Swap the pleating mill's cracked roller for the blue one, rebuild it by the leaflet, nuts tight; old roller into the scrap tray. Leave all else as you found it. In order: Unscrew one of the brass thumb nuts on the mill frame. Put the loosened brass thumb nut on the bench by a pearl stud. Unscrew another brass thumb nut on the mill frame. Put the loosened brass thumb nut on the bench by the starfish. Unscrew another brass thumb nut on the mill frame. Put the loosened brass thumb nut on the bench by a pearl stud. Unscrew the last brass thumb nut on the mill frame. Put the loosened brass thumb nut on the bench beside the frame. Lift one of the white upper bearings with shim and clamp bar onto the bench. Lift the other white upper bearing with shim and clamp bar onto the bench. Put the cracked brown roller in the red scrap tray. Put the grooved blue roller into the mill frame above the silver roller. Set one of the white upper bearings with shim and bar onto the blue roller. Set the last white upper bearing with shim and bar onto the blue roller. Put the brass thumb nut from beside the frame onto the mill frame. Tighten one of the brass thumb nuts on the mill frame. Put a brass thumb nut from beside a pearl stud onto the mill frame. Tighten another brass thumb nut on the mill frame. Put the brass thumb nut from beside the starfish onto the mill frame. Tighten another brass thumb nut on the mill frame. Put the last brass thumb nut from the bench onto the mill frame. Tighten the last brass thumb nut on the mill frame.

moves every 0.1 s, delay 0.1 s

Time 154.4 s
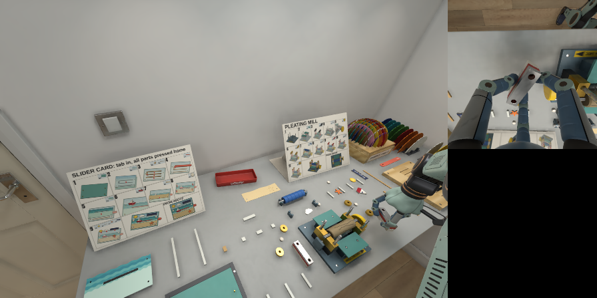C537 R651648337500600499401500513029t500484649i521514648m479515648e595541287

R500524500
R499519500
R499516500
R500514500
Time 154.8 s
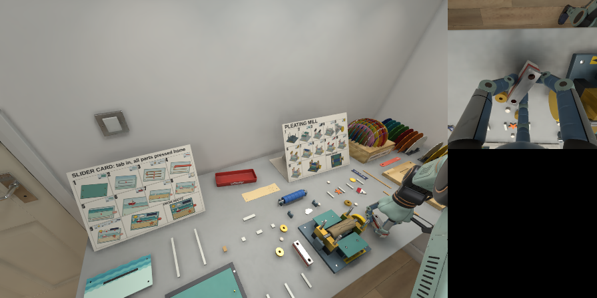C537 R650659337500600499401500513029t500484649i521514648m479515648e597545290

R500508500
hold
hold
Rt500506498i499496499m501496499
Rt500501500i500500501m501500500
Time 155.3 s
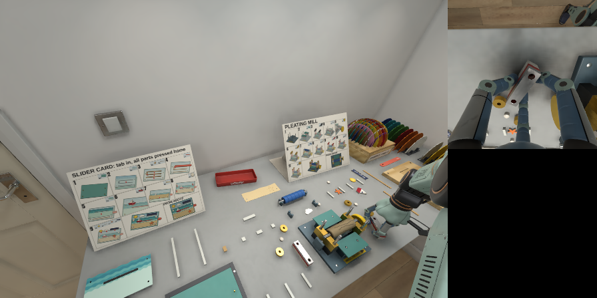C537 R651662337500600500401500513029t500484649i521514648m479515648e598547291

Rt500498500i502501500m498501500
Rt500496500i504502500m496502500
R500501500t500485498i509504499m490504499
Rt500479497i516507499m484507499
Rt500485498i511504499m490504499
Rt500494499i503500499m498500499
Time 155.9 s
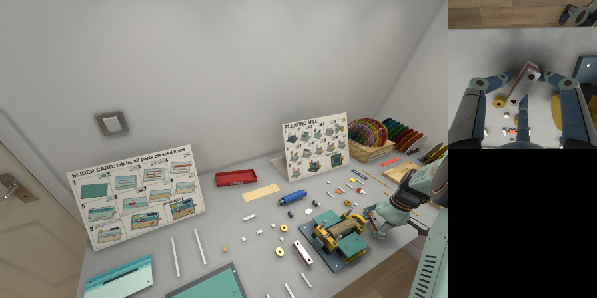C537 R650662337500600500401500513052t500469648i530519647m470519647e598547291

Rt500501500i497497500m503497500
Rm503497500
hold
hold
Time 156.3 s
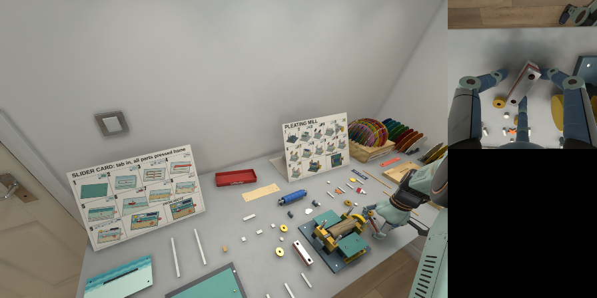C537 R650662337500600500401500513058t500464647i532519647m468519647e598547291

R499500500
R497500500
R497495500
R498487500
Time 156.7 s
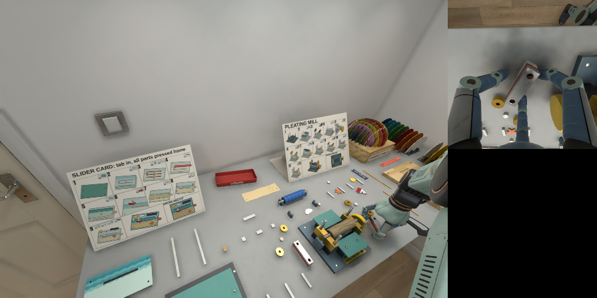C537 R650661337500600500401500513056t500464647i531518647m469518647e598546291

R500478500
R500471500
R500462501
R499454501
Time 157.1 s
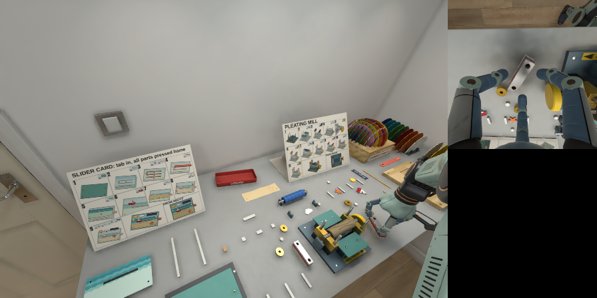C537 R649651337500600500401500513056t500464647i531518647m469518647e596543289

R496450501500502500500
R492451500500505500500
R482460498500512501500
R468472496500521501500
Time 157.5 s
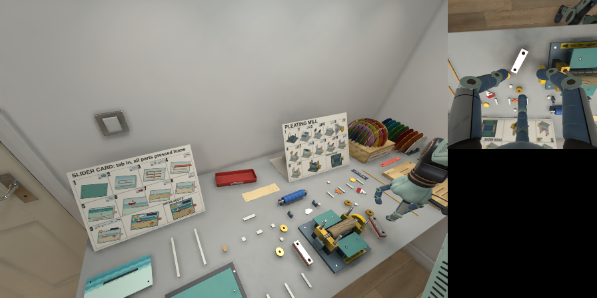C537 R647631338501600500402501519056t500464647i531518647m469518647e590534283

R457485494500528501500
R450494493500532501500
R448499493500533501500
R448500492500533501500
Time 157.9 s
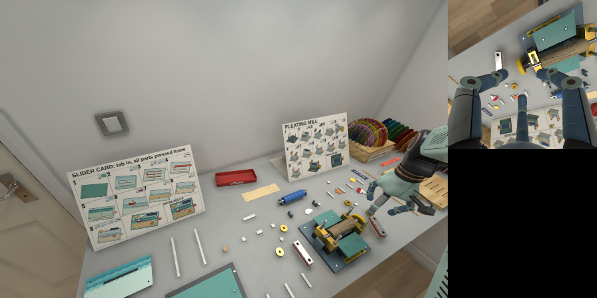C537 R628625335500600501419500558056t500464647i531518647m469518647e578525277

R450506492499533501500
R456514494499530501500
R467523496500523501500
R481530498500513501500
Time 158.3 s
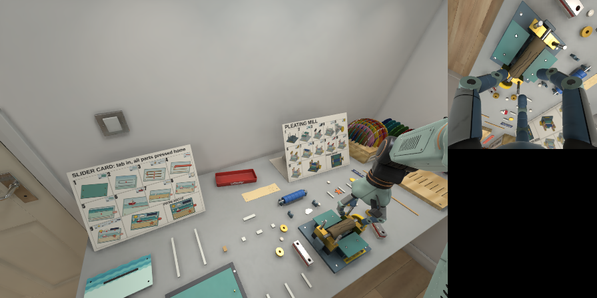C537 R608629332501600500453500588056t500464647i531518647m469518647e567520271

R492532499500506501500
R498527499
R500522498
R501518498
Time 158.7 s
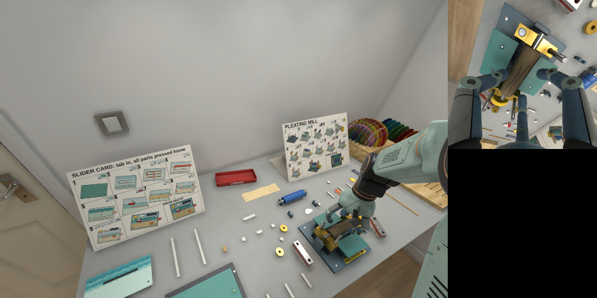C537 R604642331500600500461500592056t500464647i531518647m469518647e568523276

R501513499
R500506499
hold
hold
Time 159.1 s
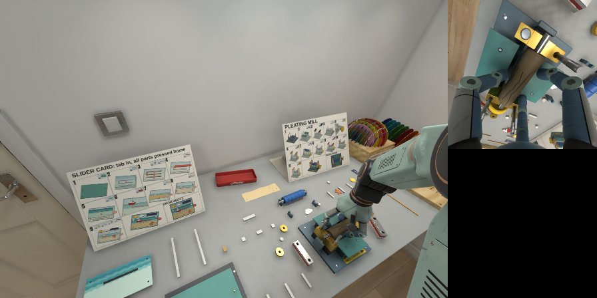C537 R604646331500600500460500592056t500464647i531518647m469518647e569524278

hold
Rt500504502i495498500m504498501
hold
Ri495497500m504497500
Rt500505501i495497500m505497499
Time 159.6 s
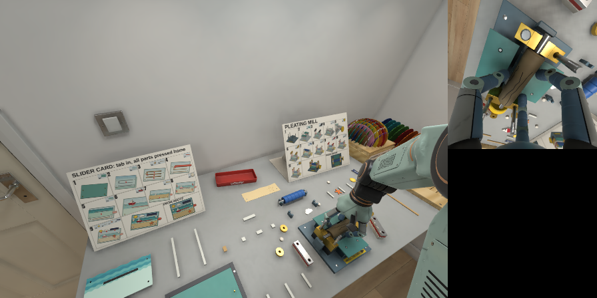C537 R604646331500600500460500592050t500467648i528517647m471517647e569524278

Rt500506500m505497499
Rt500507500
Rt500508499i496497499m504498500
Rt500508498i495496498m504497499
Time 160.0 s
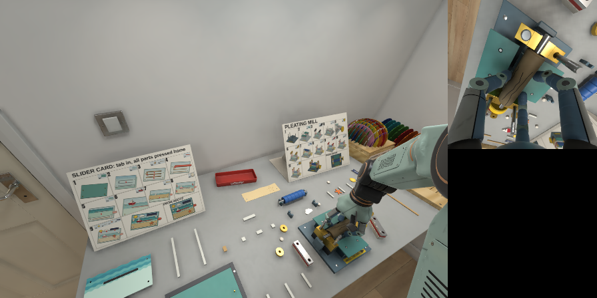C537 R604646331500600500460500592042t500471650i524515647m476515647e569524278

Rt500508498i495495498m504496499
Ri495494497m504494498
Ri496493497m504493498
Ri497492498m503493498
R500499501
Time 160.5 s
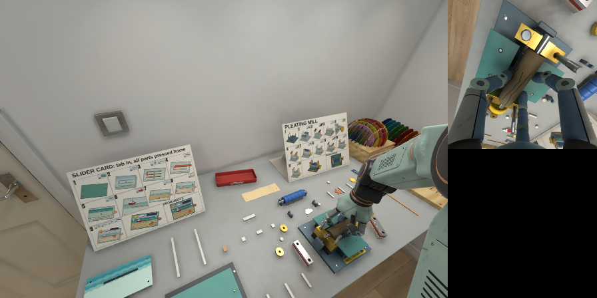C537 R604646331500600500460500592038t500471650i522514646m477514647e569524278

R500493500
R500486500
R500479500
R500474500
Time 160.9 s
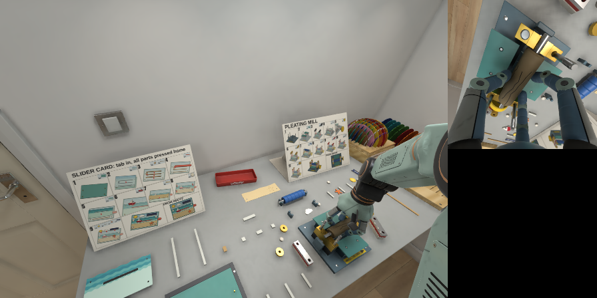C537 R604643331500600500461500592038t500470650i522513646m477513647e569523276

R501473500
R501473500
R500477499
R500482500
